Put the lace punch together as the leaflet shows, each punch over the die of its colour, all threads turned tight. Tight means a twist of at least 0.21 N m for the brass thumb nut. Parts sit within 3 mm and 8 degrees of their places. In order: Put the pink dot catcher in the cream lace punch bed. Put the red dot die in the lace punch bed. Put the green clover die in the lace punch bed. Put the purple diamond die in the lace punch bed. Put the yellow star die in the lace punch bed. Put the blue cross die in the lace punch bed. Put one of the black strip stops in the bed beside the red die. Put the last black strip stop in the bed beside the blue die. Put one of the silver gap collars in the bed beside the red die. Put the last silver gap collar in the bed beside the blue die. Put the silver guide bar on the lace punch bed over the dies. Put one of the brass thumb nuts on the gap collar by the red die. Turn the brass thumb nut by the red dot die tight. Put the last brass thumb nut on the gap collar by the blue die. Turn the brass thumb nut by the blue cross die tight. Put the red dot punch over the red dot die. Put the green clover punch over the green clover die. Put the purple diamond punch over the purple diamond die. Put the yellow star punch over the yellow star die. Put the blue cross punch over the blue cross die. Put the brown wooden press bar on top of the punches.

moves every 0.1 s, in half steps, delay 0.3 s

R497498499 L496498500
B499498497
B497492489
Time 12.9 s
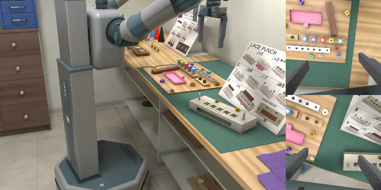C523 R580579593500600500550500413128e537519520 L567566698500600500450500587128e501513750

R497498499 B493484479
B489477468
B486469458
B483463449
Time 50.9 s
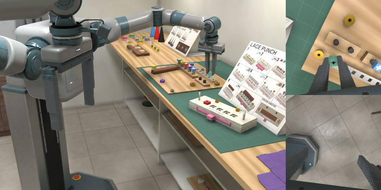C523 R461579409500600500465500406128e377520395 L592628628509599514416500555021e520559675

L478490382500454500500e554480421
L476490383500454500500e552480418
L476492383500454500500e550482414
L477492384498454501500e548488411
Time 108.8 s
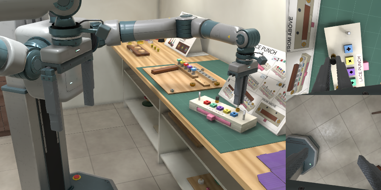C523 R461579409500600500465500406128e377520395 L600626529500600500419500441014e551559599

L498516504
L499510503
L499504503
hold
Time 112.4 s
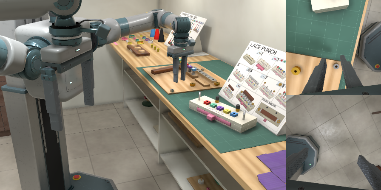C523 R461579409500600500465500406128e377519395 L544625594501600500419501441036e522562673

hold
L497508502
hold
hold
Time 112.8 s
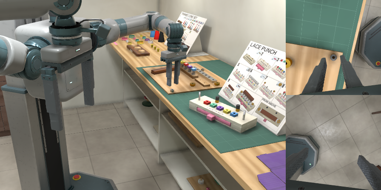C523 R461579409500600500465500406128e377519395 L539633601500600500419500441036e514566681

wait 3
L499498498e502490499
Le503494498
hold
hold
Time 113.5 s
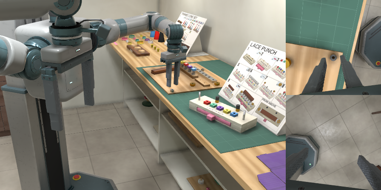C523 R461579409500600500465500406128e377519395 L539634601500600500419500441036e513566682

hold
hold
L498514501
L499530503
L499538503
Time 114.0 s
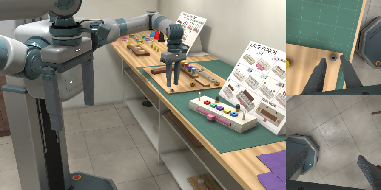C523 R461579409500600500465500406128e377519395 L539634600500600500419500441036e514565681

L499532503
L498524501
L498516501
L497508499
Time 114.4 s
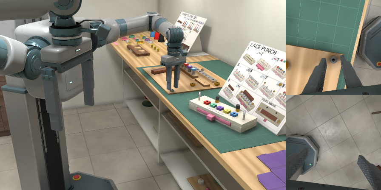C523 R461579409500600500465500406128e377519395 L539638601500600500419500441036e514567681

hold
hold
hold
L498498501500500500464
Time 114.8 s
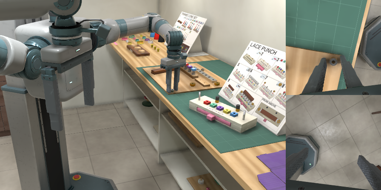C523 R461579409500600500465500406128e377519395 L539641601500600500419500441036e514568681

hold
hold
hold
L501488497
L503470493
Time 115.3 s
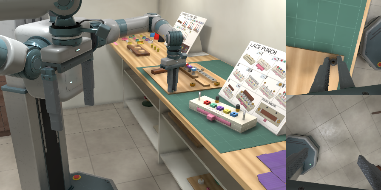C523 R461579409500600500465500406128e377519395 L539641601500600500419500441019e514568681

L513452475
L528442450e549472453
L543442426e567466434
L554446409
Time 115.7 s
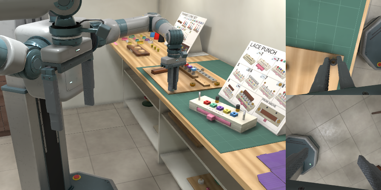C523 R461579409500600500465500406128e377519395 L539638600500600500419500441019e514568681

L556452401
L557456398
L557462398
L558464397
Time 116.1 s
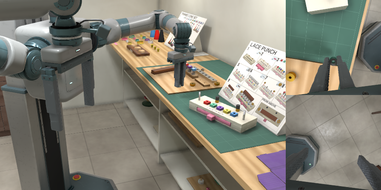C523 R461579409500600500465500406128e377519396 L547629587499600500419500441019e524562671

L557470403
L551476412e544482411
L539486431e533488428
L529496451e522494448
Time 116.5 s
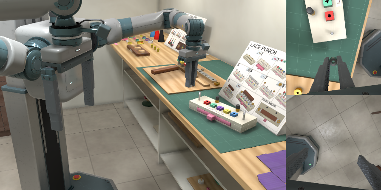C523 R461579409500600500465500406128e377520396 L557622569499600501419500441019e536558654

L516502473e513502471
Le506504487
L501500497
L498500501
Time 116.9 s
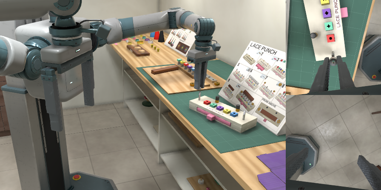C523 R461580409500600500465500406128e377519395 L564621557499600501419500441019e543556640

hold
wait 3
L498498504
hold
hold
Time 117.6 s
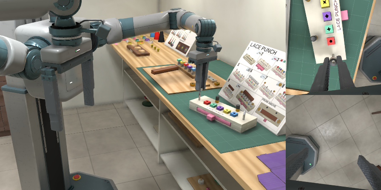C523 R461579409500600500465500406128e377519395 L565621556500600500419500441019e544556638

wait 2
L499500503
L499502503499500498500
L499506503
L498510501
L498512501
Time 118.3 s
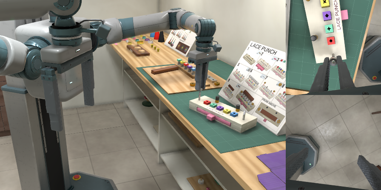C523 R461579409500600500465500406128e377519395 L565621557500600500419500441019e544556639

L500512500
L500512500
L498512501
L498514501
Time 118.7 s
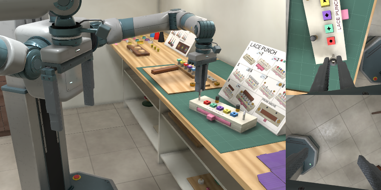C523 R461579409500600500465500406128e377519395 L565623557500600500419500441019e544557639

L499514503
L499512503
L500508500
L500504500
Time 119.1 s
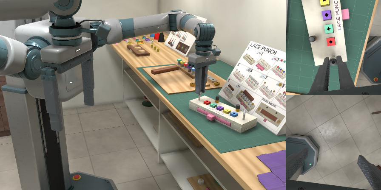C523 R461579409500600500465500406128e377519395 L565626556500600500419500441019e544558639

L498502501
L498500504
L497500507
L497500507
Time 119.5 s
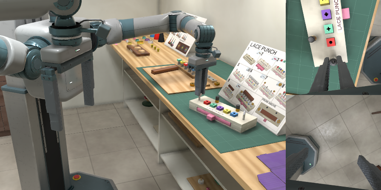C523 R461579409500600500465500406128e377519395 L565627556500600500419500441019e544559639

L500500504
L502500503
L500500500
L499500498
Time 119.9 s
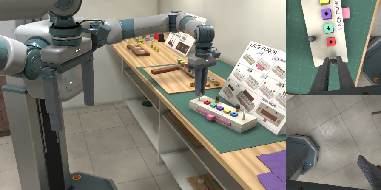C523 R461579409500600500465500406128e377519395 L565627557500600500419500441019e544560639

L496502498
hold
L498504501
L499506503
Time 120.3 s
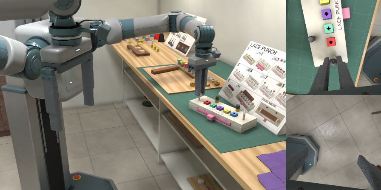C523 R461579409500600500465500406128e377519395 L565628557500600500419500441019e544560639

L499510503
L499512503
L499512503
L498514501
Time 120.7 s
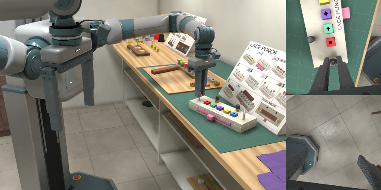C523 R461579409500600500465500406128e377519395 L565629557500600500419500441019e544560639

L498514501
L498514501
L499512503
L499510503
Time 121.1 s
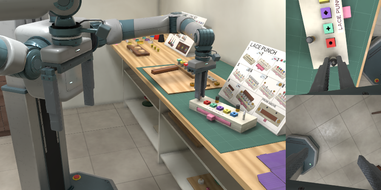C523 R461579409500600500465500406128e377519395 L565631557500600500419500441019e544562639

L499506503e501498497
L498502501
hold
hold
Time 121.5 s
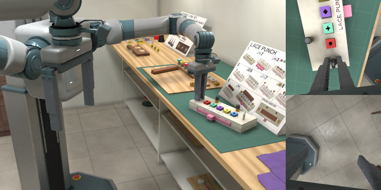C523 R461579409500600500465500406128e377519395 L565634557500600500419500441019e544563639

hold
L498502501500500500517
hold
hold
hold
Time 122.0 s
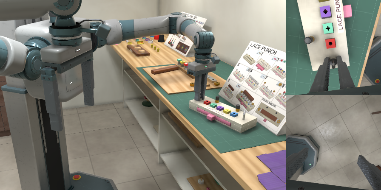C523 R461579409500600500465500406128e377519395 L565634557500600500419500441019e544562639

L499484503
L499458503
L501430509500504500500
L502414522501514502500
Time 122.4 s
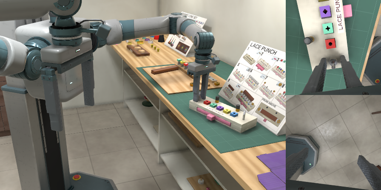C523 R461579409500600500465500406128e377520395 L565634557500600500419500441036e544562639

L508424547501524502500
L514454576501532502500
L520486603504536502500
L524502617504542502500e460508579
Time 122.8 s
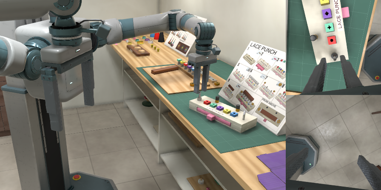C523 R461579409500600500465500406128e377520395 L565623559500600500417500445036e543558640

L525508626506544501500e458508576
L526506628504546500500
L526506628504546500500
L526508628506546501500
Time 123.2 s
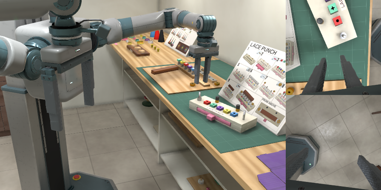C523 R461579409500600500465500406128e377520395 L569620576499600502406500465036e538557651

L526508628506544501500
L527508627504544500500
L527508627506544499500
L526508628506546499500e450504552
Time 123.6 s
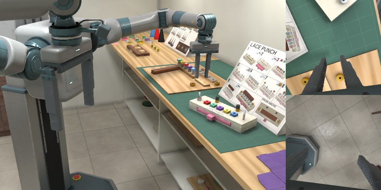C523 R461579409500600500465500406128e377520395 L574621598500600504400500492036e529560665

L526506628506546499500e451506550
L527506627506546499500e454506543
L527506627505546497500
L527508627505546497500
